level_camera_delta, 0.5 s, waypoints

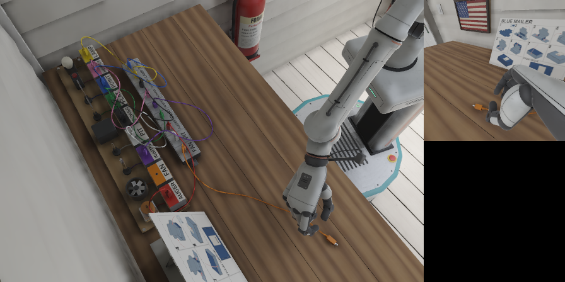R 312 1049 270, 38 83 -40, -70 -2 -71, 9, tips 24 45 155, 25 89 157, 9 61 105, -14 57 94, -31 55 84. Base. Camera 1119, 0 89 46, 100 0 0

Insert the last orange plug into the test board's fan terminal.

R530542478500489499501t500500500i500499500m500500500l500500500 B500500500
